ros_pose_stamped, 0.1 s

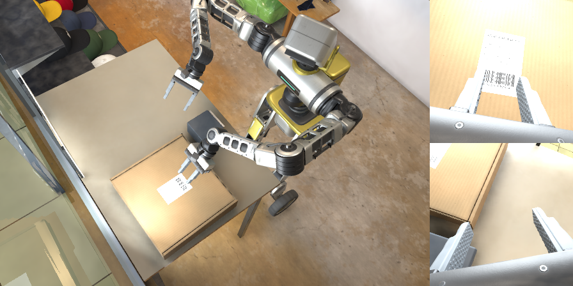R 436 -242 217, 69 14 -71, 47 -83 30, 78. L 561 3 129, 68 1 -74, 1 -100 -1, 41. Base. Camera 849 468 1403, -32 -35 -88, -80 59 5
right_pose: {position: {x: 0.4362, y: -0.2424, z: 0.2170}, orientation: {x: 0.879, y: 0.287, z: 0.379, w: 0.045}}
right_gripper: {position: 0.0784}
left_pose: {position: {x: 0.5612, y: 0.0032, z: 0.1292}, orientation: {x: -0.932, y: -0.004, z: -0.363, w: 0.004}}
left_gripper: {position: 0.0413}
base: {forward: 0.0000, left: 0.0000, turn_left: 0.000}

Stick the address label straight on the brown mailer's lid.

right_pose: {position: {x: 0.4361, y: -0.2422, z: 0.2170}, orientation: {x: 0.879, y: 0.287, z: 0.379, w: 0.045}}
left_pose: {position: {x: 0.5506, y: 0.0128, z: 0.1411}, orientation: {x: -0.932, y: 0.008, z: -0.364, w: -0.001}}
left_gripper: {position: 0.0449}
base: {forward: -0.0001, left: 0.0000, turn_left: 0.000}
